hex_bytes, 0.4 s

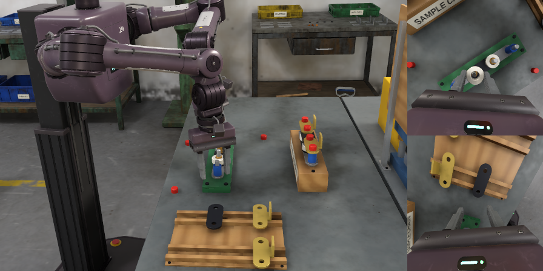R 6 570 1029, 4 100 -6, -95 2 -30, 55. L 25 581 1300, 25 94 -23, -69 0 -73, 41. Base. Camera 684, -2 41 91, 100 4 0

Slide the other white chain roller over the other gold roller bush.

A1C8D186C7BE763B8B810800800800800800800FCD800800800
